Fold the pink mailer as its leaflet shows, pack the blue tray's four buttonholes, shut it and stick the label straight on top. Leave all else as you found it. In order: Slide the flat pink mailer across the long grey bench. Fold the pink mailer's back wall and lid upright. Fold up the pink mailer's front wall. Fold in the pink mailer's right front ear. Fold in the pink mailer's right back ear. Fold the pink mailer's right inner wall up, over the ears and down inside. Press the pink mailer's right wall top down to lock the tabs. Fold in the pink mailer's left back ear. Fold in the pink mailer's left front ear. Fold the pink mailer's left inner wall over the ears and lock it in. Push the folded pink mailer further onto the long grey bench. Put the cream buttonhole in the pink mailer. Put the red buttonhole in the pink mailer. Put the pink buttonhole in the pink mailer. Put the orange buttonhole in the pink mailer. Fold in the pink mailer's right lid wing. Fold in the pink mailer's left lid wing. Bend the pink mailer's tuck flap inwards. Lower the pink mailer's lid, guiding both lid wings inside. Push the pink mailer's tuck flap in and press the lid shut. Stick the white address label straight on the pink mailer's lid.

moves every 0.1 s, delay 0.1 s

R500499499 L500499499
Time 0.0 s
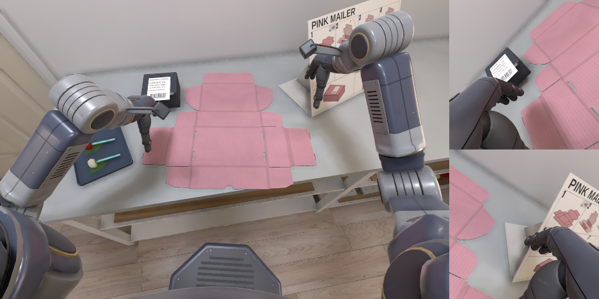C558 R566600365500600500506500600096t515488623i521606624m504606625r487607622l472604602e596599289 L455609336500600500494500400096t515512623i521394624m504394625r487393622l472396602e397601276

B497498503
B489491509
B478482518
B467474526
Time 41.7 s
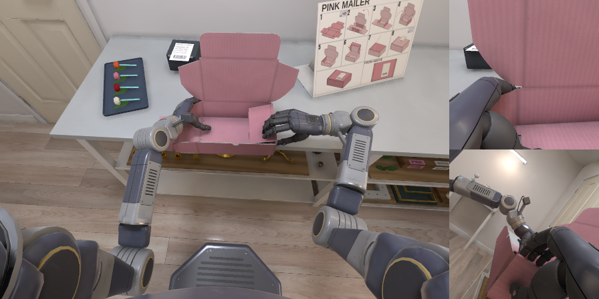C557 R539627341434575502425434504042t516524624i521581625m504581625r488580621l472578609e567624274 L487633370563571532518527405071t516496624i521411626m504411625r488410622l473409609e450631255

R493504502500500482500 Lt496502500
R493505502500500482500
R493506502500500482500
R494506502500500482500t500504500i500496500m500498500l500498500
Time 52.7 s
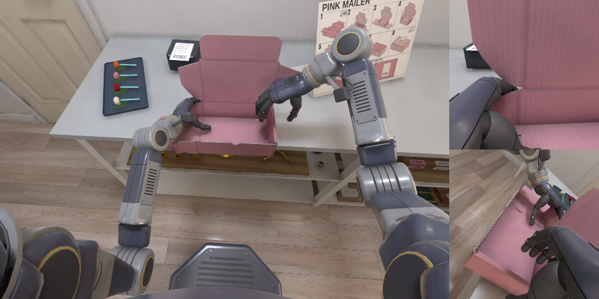C558 R539614351500600499400500505067t515508625i522589625m503591626r487585622l472587609e588603292 L487633370563571532518526405070t515496625i521411626m504411625r488410622l472409608e450631255

R455506501m500496500 Ll501501500
R466516501i500499500m500498500 Ll501503501
R483529500 Li500499500
R496537499 Ll501503501
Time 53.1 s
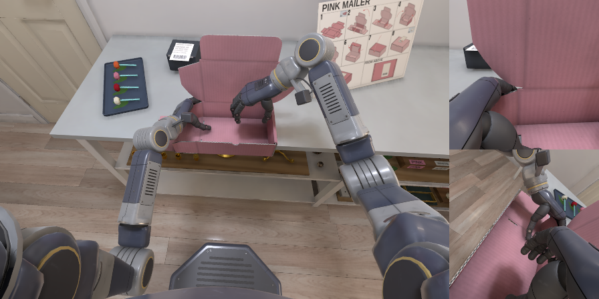C558 R522619352501600499400501505062t515508625i521586626m504585626r487586622l472588609e581603296 L487633369563571532518527405070t515496625i520411626m504411625r488410622l473412609e450631255

R501538499 Li501500500l501504501
R501533499
R500525499
R500520499
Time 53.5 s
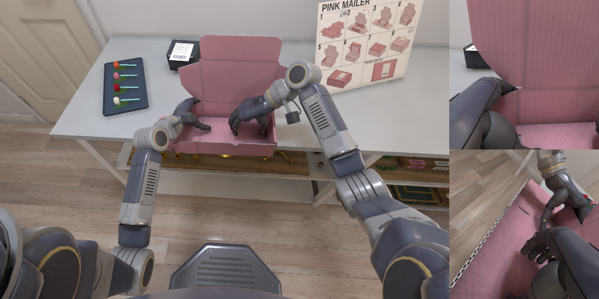C558 R522634352500600499400500505062t515508625i521586626m504585626r487586622l472588609e579609291 L487633369563571532518527405070t515496625i521411626m504411625r488410622l474416610e450631255

R500518499
R501518499m500501500 Ll500499500
hold
R502519499 Lt496503499l499499499
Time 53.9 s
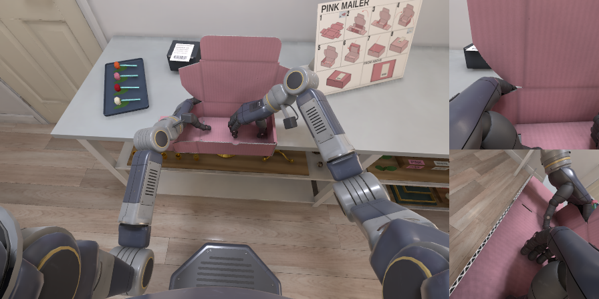C557 R522637353500600500400500505063t515507624i521585625m504584625r487586622l472588609e579611290 L487634370563571532518527405069t515494625i521411626m504411625r488410622l474416610e450631256

Rt499502500 Lt496504499l499498499
Rm500502501
hold
Rt499502501 L500501501t496507499i500497500m500497500r500497500l500497499
Rm500502501 L500496499496499501500t495517498i500487499m500489500r500490500l500492497
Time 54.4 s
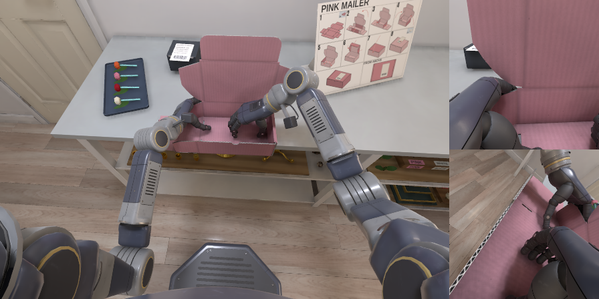C557 R522637353500600500400500505063t516507624i521585625m504585625r487586622l472588609e579611291 L487634370563571532518527405069t515495624i521411626m504411625r488410622l473414609e450631256

Rt499503501 L499489498492498501500t496520497i500485499m500488500r500490500l501491497
Rm499503501 L491486498490502503500i500488499r500491500l500491496
Rt498503501 L481485499489507505500t503501501i501494499
L472489499490511507500t504496502l499496498
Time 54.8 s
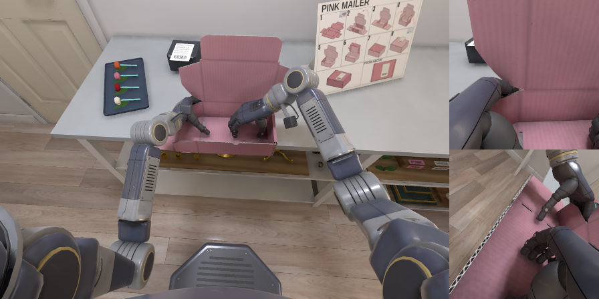C557 R522637353500600500400500505063t516507624i521585625m504584625r487586622l472588609e579611291 L486631369562575524518517403096t511513622i520396625m504399625r487399622l474404606e450631261

L468494498492513509500i501499500l499496499
Rt498503500 L475497489495512512500t502497501i500503501
Rm499504501 L485498479498509515500
L500498477501506518500i500503501
